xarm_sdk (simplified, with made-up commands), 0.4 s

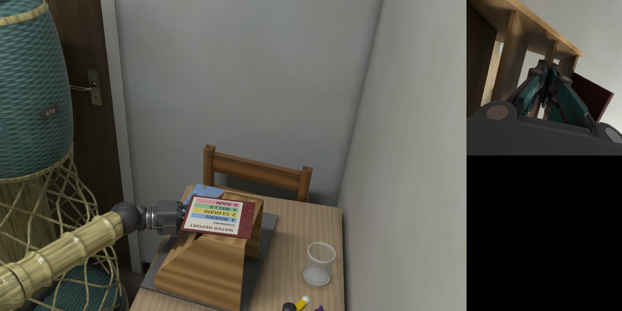R 683 66 191, 84 54 -1, 0 0 100, 4. Camera 1123 -711 974, -37 75 -55, 88 47 5
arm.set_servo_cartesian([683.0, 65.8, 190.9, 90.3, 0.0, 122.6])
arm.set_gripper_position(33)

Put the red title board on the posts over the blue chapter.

arm.set_servo_cartesian([695.0, 53.9, 193.7, 89.9, 0.6, 121.7])
arm.set_gripper_position(0)
